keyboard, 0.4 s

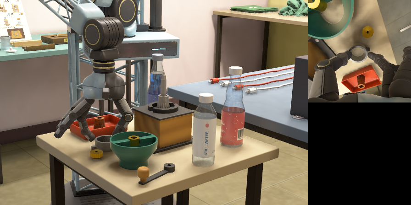R -132 461 1300, -1 100 -2, -100 -1 -9, 46, tips 0 -35 174, 30 122 159, 0 35 178, -30 121 159. Camera 1318, 0 27 96, 100 -1 0

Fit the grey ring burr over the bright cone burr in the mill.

> r5 s1 l1 z9 thumb 0 -4 2
